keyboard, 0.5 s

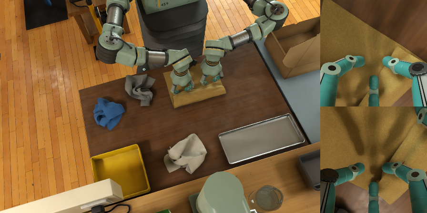R 16 1124 611, 0 100 0, 27 0 -96, 36, tips 0 -26 147, 22 13 147, -23 13 147. L 153 1132 660, 0 100 0, 97 0 -24, 36, tips 0 26 147, 22 -13 147, -23 -13 147. Base. Camera 1953, -7 91 42, 100 7 0

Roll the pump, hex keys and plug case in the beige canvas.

R> d1 f8 s1 L> d2 f2 s7 x1
